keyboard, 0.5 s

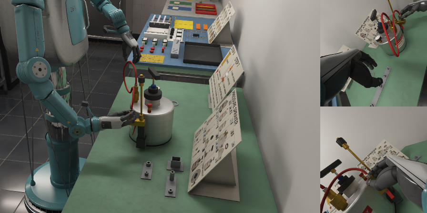R -80 695 1197, 66 -2 75, 75 -11 -66, 10, tips 17 35 124, 25 60 126, 6 60 125. L -114 611 1600, 0 100 0, -81 0 58, 39, tips 15 -20 124, 23 -74 126, 6 -74 125. Base. Camera 868, 3 48 88, 100 -6 0

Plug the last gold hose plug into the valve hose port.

R> a2 f9 w1 x10 index 1 1 1 middle 0 -1 -1
